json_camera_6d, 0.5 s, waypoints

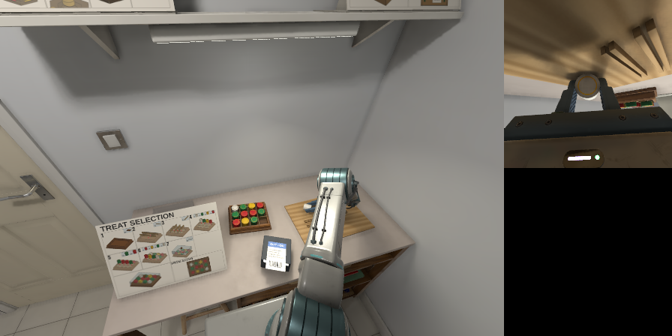R 303 212 1035, -67 36 65, -38 59 -71, 34. Base. Head -14 40. Camera 855, 0 -77 -64
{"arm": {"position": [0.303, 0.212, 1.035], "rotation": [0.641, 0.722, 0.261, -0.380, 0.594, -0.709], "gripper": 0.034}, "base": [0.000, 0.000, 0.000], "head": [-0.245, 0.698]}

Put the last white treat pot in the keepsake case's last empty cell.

{"arm": {"position": [0.303, 0.195, 1.021], "rotation": [0.758, 0.639, 0.131, -0.380, 0.596, -0.707], "gripper": 0.024}, "base": [0.000, 0.000, 0.000], "head": [-0.246, 0.698]}
